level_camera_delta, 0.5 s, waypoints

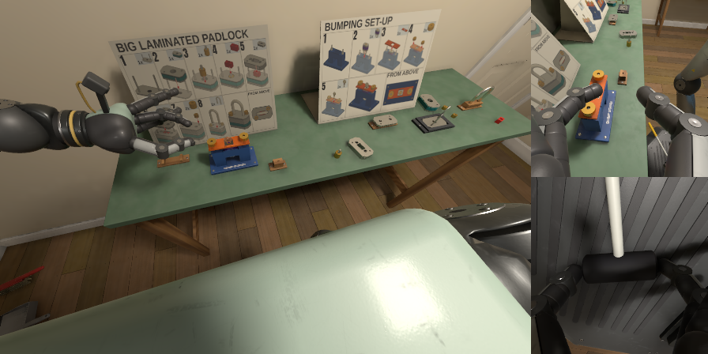R -5 1043 -49, 0 100 -1, 66 -1 -76, 79, tips 0 -50 145, 23 103 129, 0 48 147, -23 102 129. L -169 267 273, 89 34 31, 31 3 -95, 36, tips 0 28 145, 23 -103 129, 0 -26 146, -23 -98 133. Base. Head -16 58. Camera 1320, 0 85 52, 100 0 0

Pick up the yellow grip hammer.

R500500500500500500480t500510500i500497502m500482499r500499501 L500500500500500500499t500500500i500500500m500500500r500495495 B500500500 E501500
